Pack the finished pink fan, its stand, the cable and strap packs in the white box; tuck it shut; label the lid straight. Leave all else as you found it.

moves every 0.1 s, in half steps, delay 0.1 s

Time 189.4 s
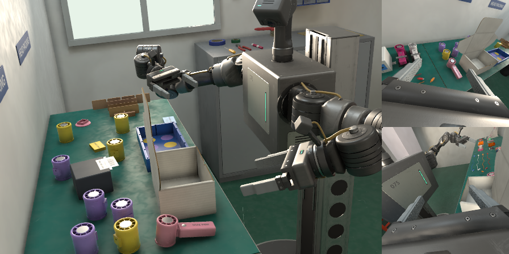C523 R482613585562523425422507437110e463637684 L518614439412537532536504593110e633613447

hold
R500494500 L500494500
R500480500e500482500 L500480500e500482500
R500462500e499464498 L500462500e500464500
R501450502e499452498 L501450502e499454498
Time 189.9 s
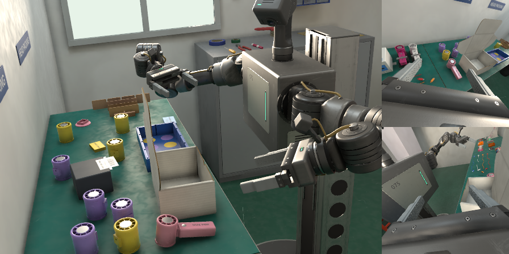C523 R482610585562523425422507437110e462634684 L518611439412537532536504593110e633610447

R501450502e500450500 L501448502e500452500
R500456500e501454502 L500456500e500454500
R500470500e502466503 L500470500e501462502
hold
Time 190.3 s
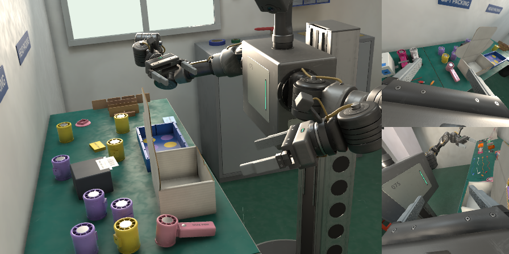C523 R482601586562523425422507437110e463625684 L518602439413537532536504593110e633601447

hold
hold
hold
hold
hold
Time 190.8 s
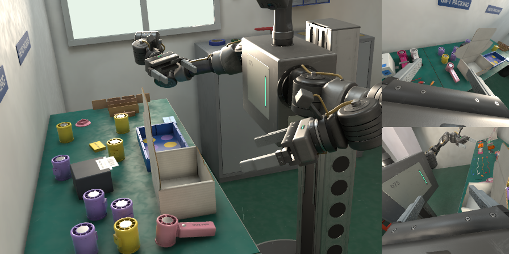C523 R482601586562523425422507437110e463624684 L518602439413537532536504593110e633600447

E488500
E463499
E430498
E397497
E372496
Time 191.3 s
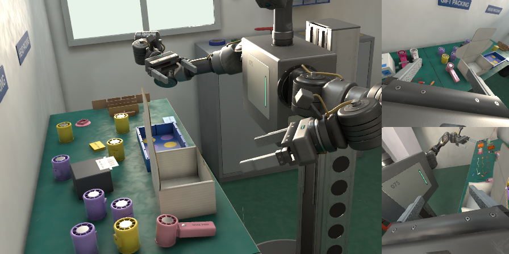C523 R482601586562523425422507437110e463624684 L518602439413537532536504593110e633600447

E359496
E356496
E367496
E390496
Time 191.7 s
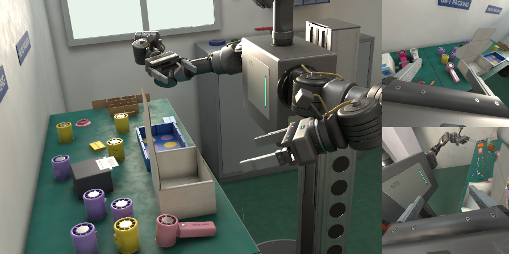C523 R482601586562523425422507437110e463624684 L518601439413537532536504593110e633600447

E423497
hold
hold
hold
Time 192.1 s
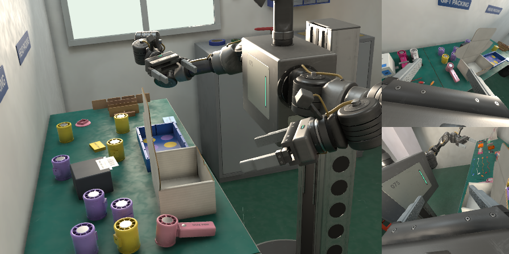C523 R482601586562523425422507437110e463624684 L518601439413537532536504593110e633600447

hold
hold
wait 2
B500500504
B500500517
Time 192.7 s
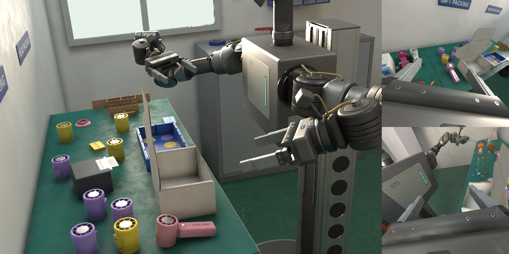C523 R482601585563523425423507437110e462624684 L519601439412537532535504593110e634600447

B500500536
R501500496 L504500497 B500500551
B500500556
B500500552
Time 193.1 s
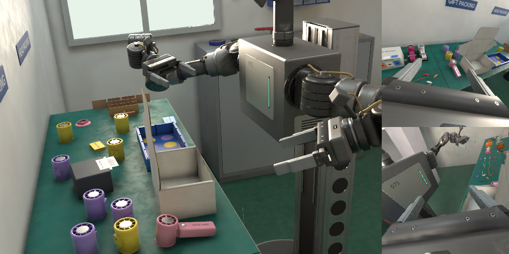C523 R483601572572523434432507427110e450624667 L539602432409537520523504597110e651600456

B500500539
R498500504 B500500520
hold
R498500504 L496500502
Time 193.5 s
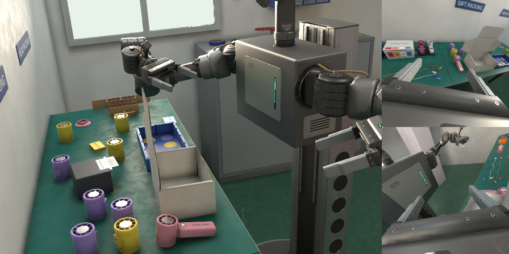C523 R485601566577523440437507422110e445624658 L551601430408536513515504599110e661600462

hold
hold
hold
R488504512502506498460 L482512506502496496465
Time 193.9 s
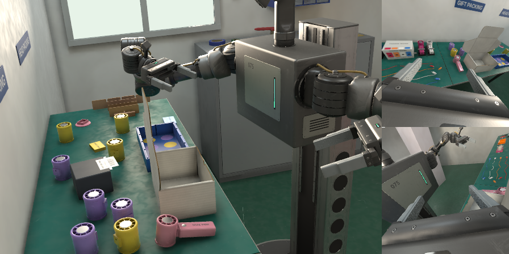C523 R484601566576523440437507423110e445624658 L550602430408536513516504599110e661600462

R472510524506516496460 L460524512502492490500
R450518542510526494460 L432540519504488482500
R436522551514532492464 L416552525504484476500
R427526559516536492500 L406560529506482474500
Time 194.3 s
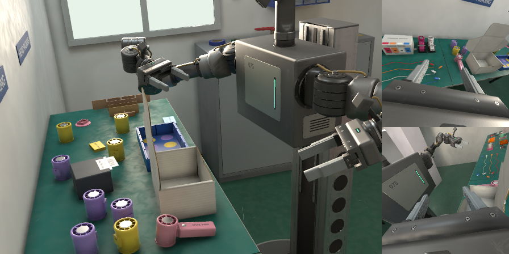C523 R476604573567524430426514434070e449625670 L538609433411546507508500600075e655598455

R428526559516538492500 L404562529506482474500
R428526559516538492500 L406562531506482474500
R428526559516538492500 L408560535506482474500
R427528561516538492500 L412560543506482474500
